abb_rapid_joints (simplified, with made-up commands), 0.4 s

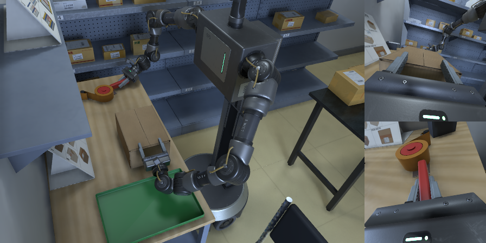R joints 39 71 -121 84 56 0 -100, 437 -526 25, 87 25 -42, 27 -96 0, 22. L joints 46 37 -94 72 20 65 -119, 484 104 140, -7 -98 20, -100 7 0, 84. Torso joints 818. Base. Camera 807 938 1123, -36 -63 -68, -89 45 6
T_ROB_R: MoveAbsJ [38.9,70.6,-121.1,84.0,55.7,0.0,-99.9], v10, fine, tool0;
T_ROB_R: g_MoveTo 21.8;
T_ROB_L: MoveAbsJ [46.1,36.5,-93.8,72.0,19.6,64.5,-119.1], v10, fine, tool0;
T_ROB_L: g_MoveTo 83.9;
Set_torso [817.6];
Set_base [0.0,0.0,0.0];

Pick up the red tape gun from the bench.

T_ROB_R: MoveAbsJ [42.5,75.8,-121.5,92.2,51.7,0.2,-103.3], v100, fine, tool0;
T_ROB_R: g_MoveTo 0.0;
T_ROB_L: MoveAbsJ [46.1,36.7,-94.3,71.4,19.4,64.7,-119.4], v20, fine, tool0;
T_ROB_L: g_MoveTo 84.7;
Set_base [-0.1,0.0,0.0];
